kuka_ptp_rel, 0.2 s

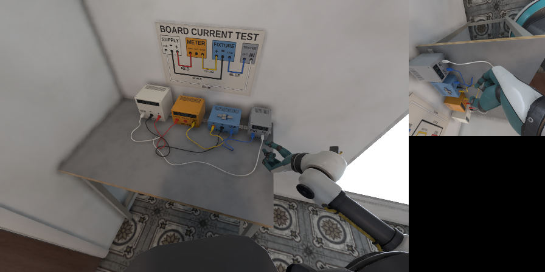R joints -24 55 131 41 -45 -166, 431 -304 160, 92 38 -11, -12 1 -99, 12, tips 15 27 124, 15 67 125, 6 43 74, -10 40 66, -21 39 59. Torso joints 435. Base. Head -8 49. Camera 68 -16 685, 65 -9 -75, -14 -99 0

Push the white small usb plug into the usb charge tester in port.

PTP_REL {A1 0.21, A2 -0.29, A3 -0.02, A4 0.07, A5 -0.28, A6 -0.24}
GRIP(12.6)
